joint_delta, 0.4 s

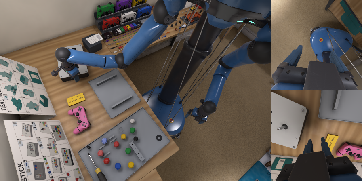R joints 52 26 88 0 -114 139, 386 -609 891, 0 0 -100, 20 98 0, 30. L joints 0 -40 120 0 -79 0, 180 216 710, 0 0 -100, 0 -100 0, 94. Torso joints 665. Base. Camera 709 -83 1734, -45 -15 -88, -45 89 8

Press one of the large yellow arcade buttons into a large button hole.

R367498505502499469500 L501500500500500499500 B500500500
